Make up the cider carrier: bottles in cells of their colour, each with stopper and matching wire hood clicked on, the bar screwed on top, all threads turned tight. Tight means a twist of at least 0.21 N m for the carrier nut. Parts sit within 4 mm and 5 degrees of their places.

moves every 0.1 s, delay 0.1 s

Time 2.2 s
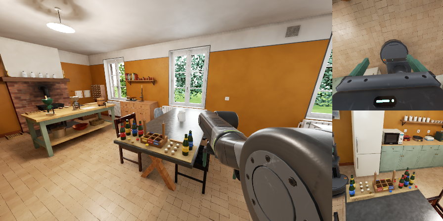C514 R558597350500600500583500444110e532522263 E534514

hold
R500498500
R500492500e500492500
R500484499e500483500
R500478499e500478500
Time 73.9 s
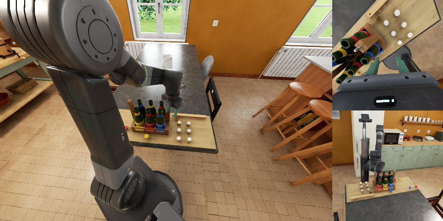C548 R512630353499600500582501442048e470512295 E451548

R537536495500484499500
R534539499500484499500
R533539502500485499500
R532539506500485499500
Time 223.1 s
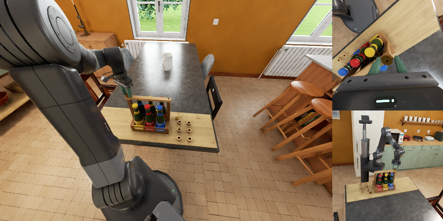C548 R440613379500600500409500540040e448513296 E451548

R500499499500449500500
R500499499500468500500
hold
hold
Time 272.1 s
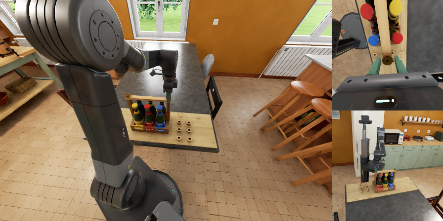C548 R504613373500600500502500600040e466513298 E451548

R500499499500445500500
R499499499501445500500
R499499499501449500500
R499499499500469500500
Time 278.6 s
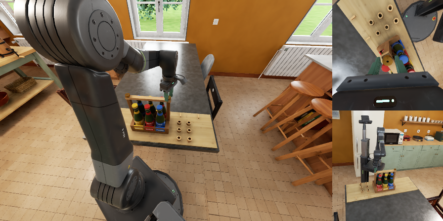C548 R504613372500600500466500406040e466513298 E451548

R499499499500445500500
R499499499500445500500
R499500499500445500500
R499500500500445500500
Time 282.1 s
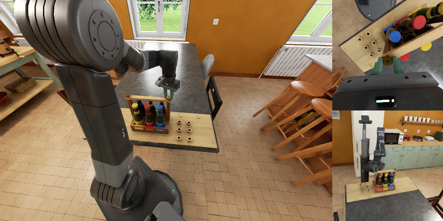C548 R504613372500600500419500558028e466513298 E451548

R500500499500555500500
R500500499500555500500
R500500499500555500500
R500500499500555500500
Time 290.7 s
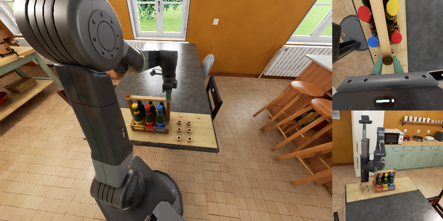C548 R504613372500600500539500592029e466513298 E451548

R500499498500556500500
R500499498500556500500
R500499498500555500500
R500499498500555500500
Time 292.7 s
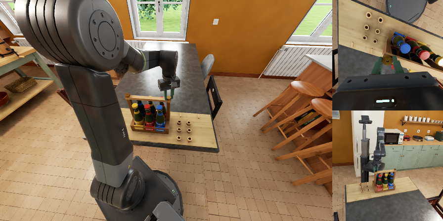C548 R504613372500600500403500477029e466513298 E451548

hold
R500499499500502500500
hold
hold
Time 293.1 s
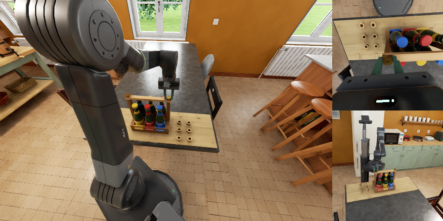C548 R504613372500600500400500506029e466513298 E451548

R500499499500499500511
hold
hold
hold
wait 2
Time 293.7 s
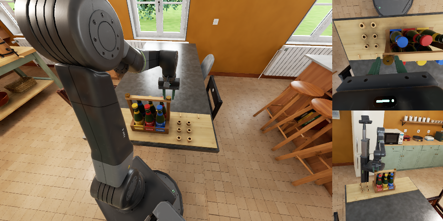C548 R504613372500600500400500506040e466513298 E451548

R499499499500496500500
R499499499500478500500
R499499499500459500500
R499500499500451500500
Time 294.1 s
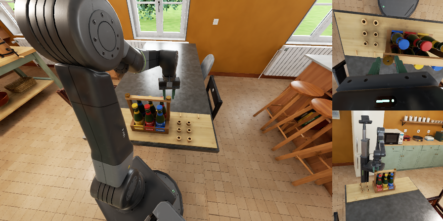C548 R504613372500600500402500483040e466513298 E451548

R499500500500449500500
R499500500500449500500
R499499499500449500500
R500499499500448500500
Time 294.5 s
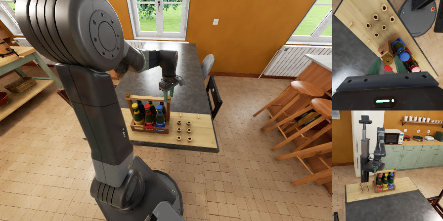C548 R504613372500600500450500414040e466513298 E451548

R500499499500448500500
R499500499500449500500
R499500499500449500500
R499499499500449500500
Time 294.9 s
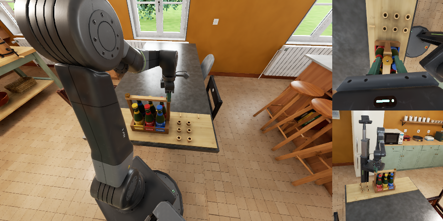C548 R504613372500600500526500403040e466513298 E451548

R500499499500449500500
R500499499500449500500
R499500499500449500500
R499500499500448500500
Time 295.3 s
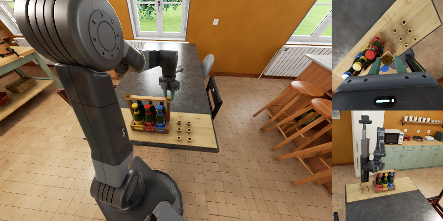C548 R504613372500600500581500441040e466513298 E451548

R499499500500448500500
R500499500500449500500
R499500499500449500500
R499500499500449500500
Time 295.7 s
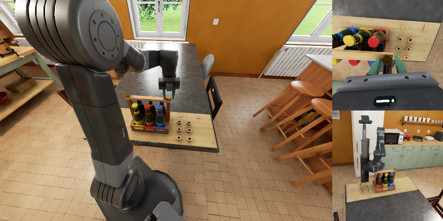C548 R504613372500600500599500515040e466513298 E451548

R499499499500449500500
R500499499500449500500
R500499499500449500500
R499500499500448500500
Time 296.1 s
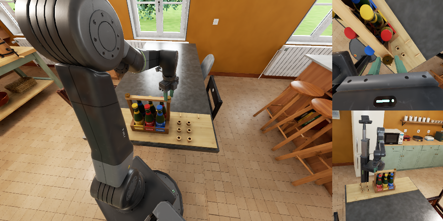C548 R504613372500600500551500586040e466513298 E451548

R499500499501448500500
R499499499501449500500
R499499499500449499500
R499499500500449499500
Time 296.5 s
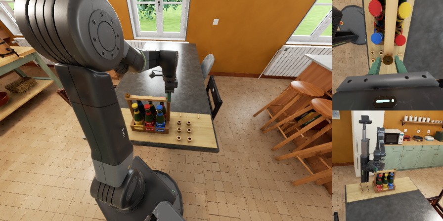C548 R504613372500600500485500599040e466513298 E451548

R500500500500449500500
R500500499500449500500
R499499499500452500500
R499499499500470500500
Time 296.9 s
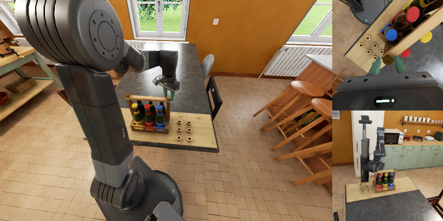C548 R504613372500600500420500560040e466513298 E451548

hold
R500500499500499500500
R499499499500500500477
R499499499
hold
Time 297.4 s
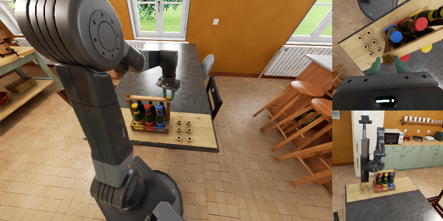C548 R504613372500600500411500545040e466513298 E451548

hold
hold
hold
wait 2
R500500499500523500500
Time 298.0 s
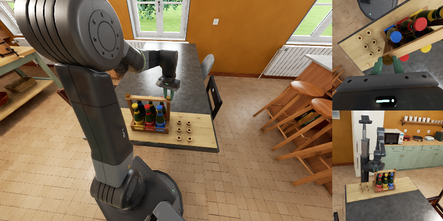C548 R504613372500600500411500545029e466513298 E451548

R500500499500546500500
R500500499500554500500
R500500499500554500500
R500500499500554500500
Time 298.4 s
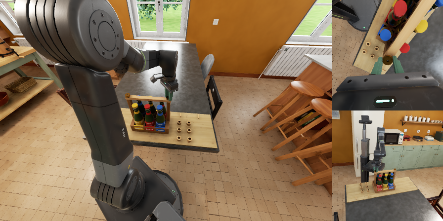C548 R504613372500600500456500590029e466513298 E451548

R500500499500555500500
R500500499500555500500
R500500499500555500500
R500500499500555500500
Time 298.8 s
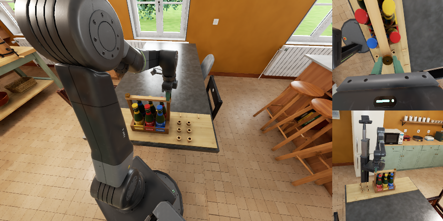C548 R504613372500600500537500593029e466513298 E451548

R500499498500555500500
R500499498500555500500
R500499498500555500500
R500499498500554500500
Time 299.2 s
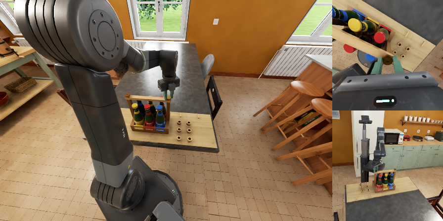C548 R504613372500600500593500536029e466513298 E451548

R500499498500554500500
R500499498500555500500
R500499498500555500500
R500499498500555500500
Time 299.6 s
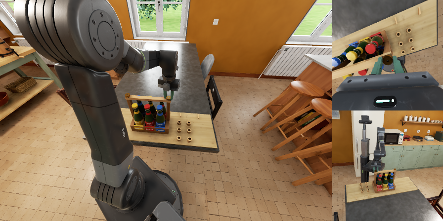C548 R504613372500600500584500447029e466513298 E451548

R500499498500555500500
R500499498500555500500
R500499499500554500500
R500499499500554500500
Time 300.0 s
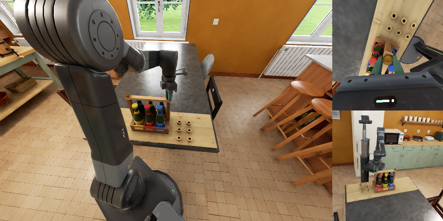C548 R504613372500600500528500404029e466513298 E451548

R499499499500555500500
R499499499500555500500
R500499499500554500500
R500499499500554500500
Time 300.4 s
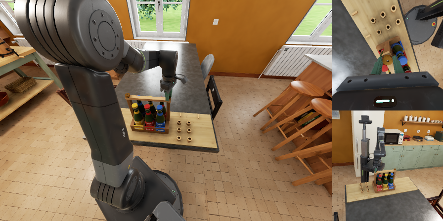C548 R504613372500600500439500420029e466513298 E451548

R500499499500555500500
R500499499500555500500
R500499499500551500500
R500499499500532500500
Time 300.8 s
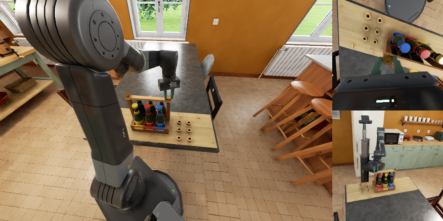C548 R504613372500600499401500488029e466513299 E451548

hold
hold
hold
R500499500501502499518
hold
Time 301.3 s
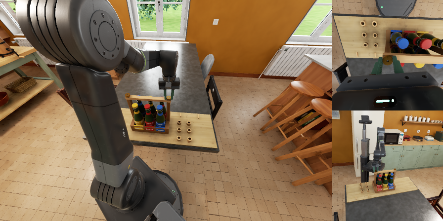C548 R504613372500600499400500497028e466513298 E451548

R500499499500501500500
hold
hold
hold
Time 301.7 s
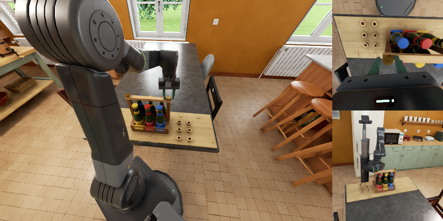C548 R504613372500600500400500498046e466513298 E451548

hold
hold
R499485499
R499470498500499500500
R498464493500496500500
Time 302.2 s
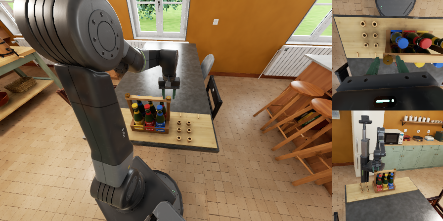C548 R504611372500600500400500498046e466513297 E451548

R498465488500493500500
R498473484500490500500
R498483481500488500500
R497488477500486500500
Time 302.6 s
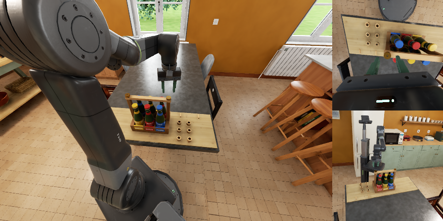C548 R503597368500600500401500488046e464510289 E451548

R496488474500484500500
R496488473500483500500
R497488474500483500500
R497488474500484500500
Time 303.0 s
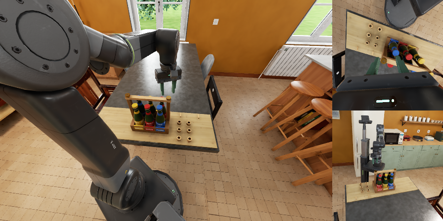C548 R502591357500600500406500465046e461508278 E451548

R497488475500485500500
R497490479499487500500
R497493485499490500500
R498496492
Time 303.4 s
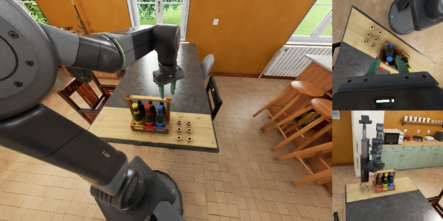C548 R501586346500600500418500443046e458507267 E451548

R499499497500499500500
hold
hold
hold
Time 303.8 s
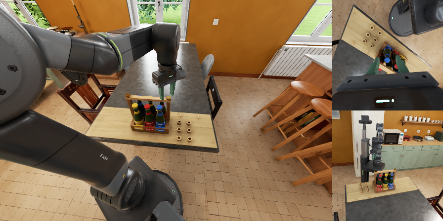C548 R501586345500600500419500441046e457507266 E451548

hold
hold
hold
hold
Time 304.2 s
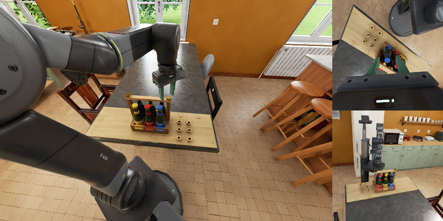C548 R501586345500600500419500441046e457507266 E451548

hold
hold
hold
hold
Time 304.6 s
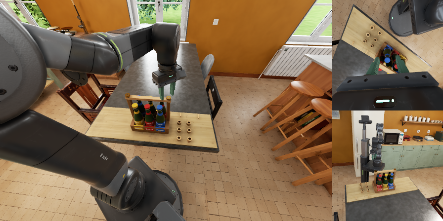C548 R501586345500600500419500441046e457507266 E451548

done
